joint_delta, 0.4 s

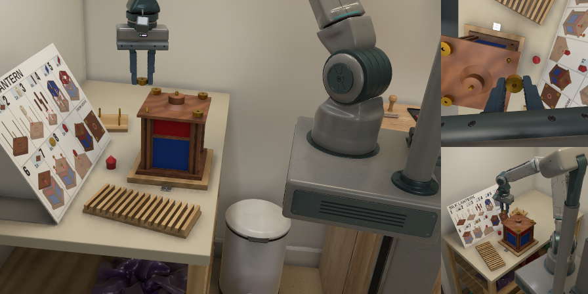R joints 39 32 56 106 -31 59 -85, 532 26 251, 0 -1 -100, 91 42 -1, 25. Torso joints 550. Base. Camera 171 1045 619, 14 -89 -44, -98 -20 8

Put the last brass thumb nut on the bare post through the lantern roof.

R540536573530437505223490 B500500500
